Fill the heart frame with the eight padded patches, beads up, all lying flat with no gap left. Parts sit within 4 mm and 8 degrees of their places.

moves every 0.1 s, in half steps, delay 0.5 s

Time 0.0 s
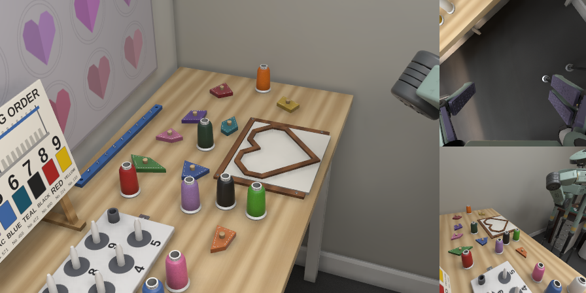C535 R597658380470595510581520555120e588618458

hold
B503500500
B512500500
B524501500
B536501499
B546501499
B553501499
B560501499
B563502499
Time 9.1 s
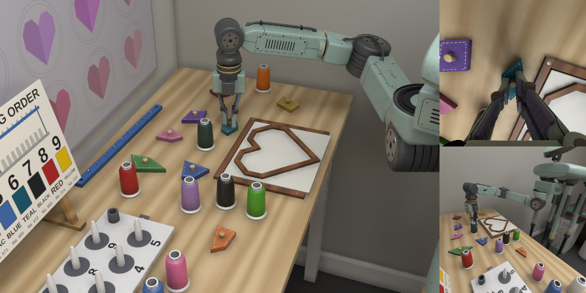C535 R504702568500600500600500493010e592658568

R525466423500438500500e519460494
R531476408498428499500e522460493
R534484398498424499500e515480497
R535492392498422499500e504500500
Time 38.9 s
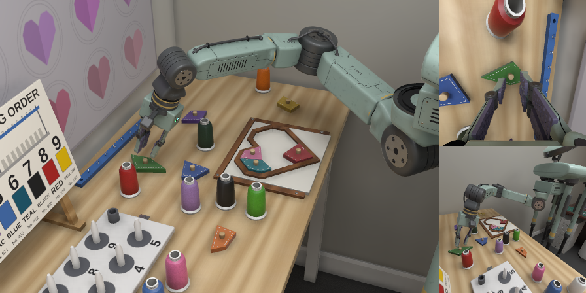C535 R453694524465593511415464539025e556647556

R501516503
R499510502500502500475
hold
hold
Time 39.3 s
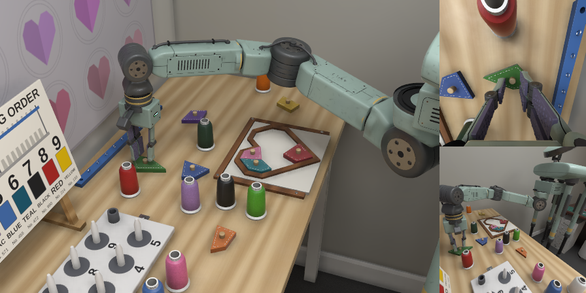C535 R450699525499600500408500540025e539649545

hold
hold
hold
hold
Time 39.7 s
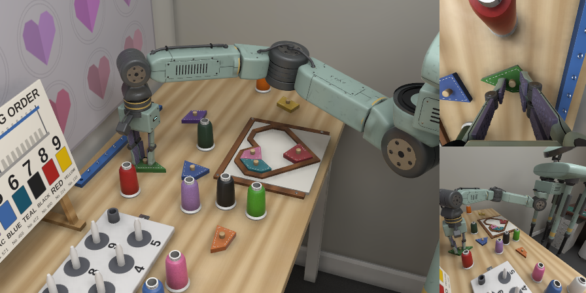C535 R450702525500600500409500541022e538651544

hold
hold
hold
R500490500
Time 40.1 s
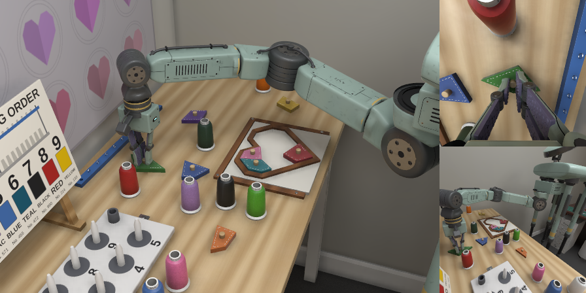C535 R450702525500600500409500541011e538651544

R503476499500498500500
R511456501500490500500e506474501
R524442506500478500500e520462509
R553438512500458500500e541470529
R581442518500442500500e568478547
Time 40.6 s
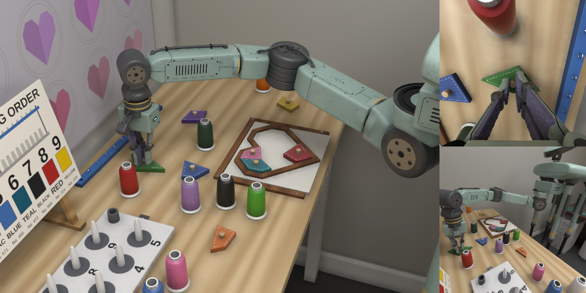C535 R450702525500600500409500541010e538651544

R601458522498434499500e584488556
R616470525499428497500e599490557
R620482525499426497500e608476548
R621490523499426497500e611484543
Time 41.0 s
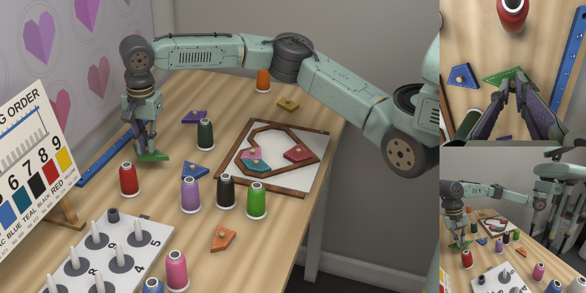C535 R454692526500600500404500529010e540646545

R621496523499426497500e609504537
R620500525499426497500e617494528
R622504526499426497500e619496520
R620504525499428497500e621498512
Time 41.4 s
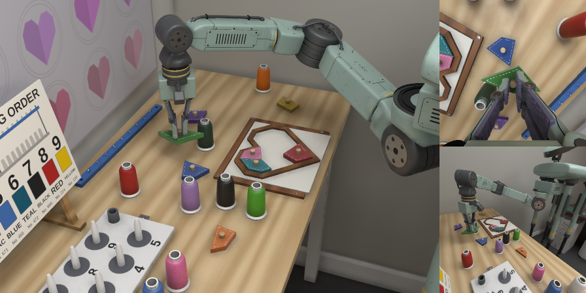C535 R476684531499600500402499480010e557642556

R620510525499426497500e622504504
R618514524499426497500e625504494
R609520521499430497500e616510487
R592526519499434497500e602510482
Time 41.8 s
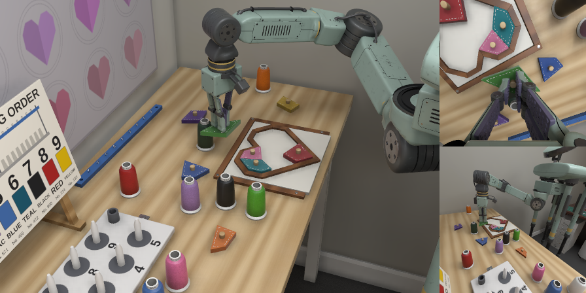C535 R502683536499600500427500432010e583640564

R567536515501450498500e580506481
R543540509500470500500e552512487
R520532504498486499500e527516496
R506522501
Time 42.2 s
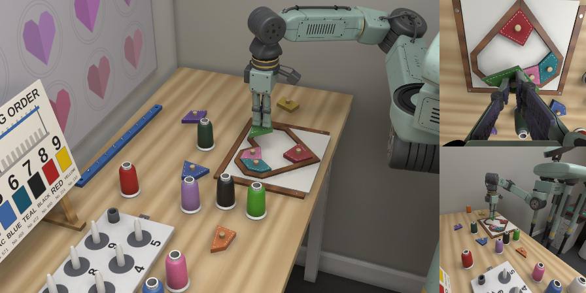C535 R527685541499600500473500404010e610641565

R500512500
R500504500502500501500
hold
R500500500
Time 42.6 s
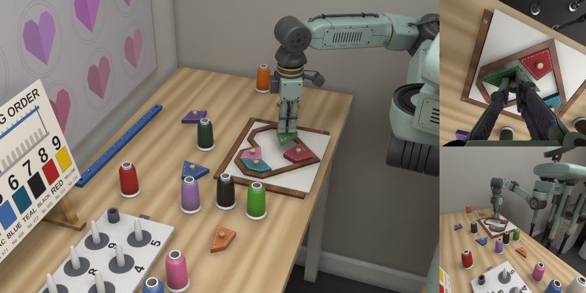C535 R540692543500600500505500400010e627643561

hold
R500504500499500497500
R500506500497500496500
R499508502
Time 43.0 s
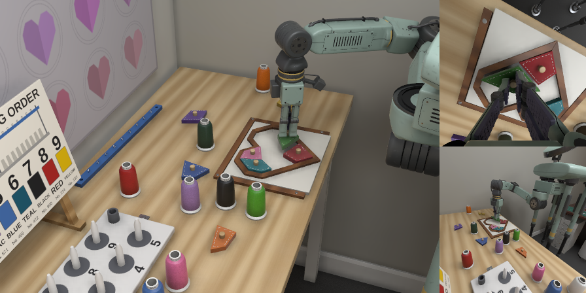C535 R540695543500600500506500400010e628645561

R500508500
R500510500
R500514500
R502514501
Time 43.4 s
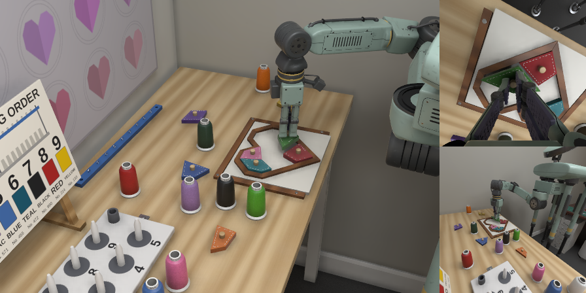C535 R540695543501600500506500400010e628645562

R503510499
R503508499
hold
R502502501
